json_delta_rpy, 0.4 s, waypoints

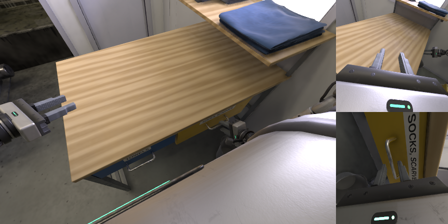R 275 -416 710, 78 2 -62, 62 1 78, 31. L 457 134 1005, 46 -81 -35, -87 -50 0, 39. Base. Head -26 57. Camera 103 -30 1342, 49 -23 -84, -43 -90 0

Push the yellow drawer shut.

{"right": {"position": {"x": -44.7, "y": -0.7, "z": 50.0}, "rotation": {"roll": -0.2, "pitch": -0.2, "yaw": 0.1}, "grip": 0.42}, "left": {"position": {"x": 0.6, "y": 0.3, "z": 0.7}, "rotation": {"roll": 0.6, "pitch": 0.5, "yaw": 0.0}}, "base": {"forward": 0.3, "left": 0.0, "turn_left": 0.0}, "head": {"pan": 0.7, "tilt": -0.3}}
